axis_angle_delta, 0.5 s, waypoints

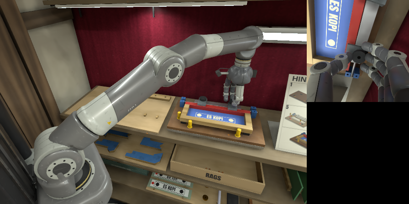R 801 -12 103, 0 0 -100, 64 77 0, 28, tips 0 -24 176, 30 17 176, 0 28 178, -30 18 176. Camera 116 -448 582, 42 73 -54, 85 -52 -5

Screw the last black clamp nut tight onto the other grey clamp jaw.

position: 0.0 0.2 -0.2; rotation: 0.00 0.00 -1.00 57.7; gripper: 1.3; thumb: 0.0 0.8 -0.2; index: 0.0 0.0 0.0; middle: 0.0 -1.3 -0.3; ring: 0.0 0.0 0.0
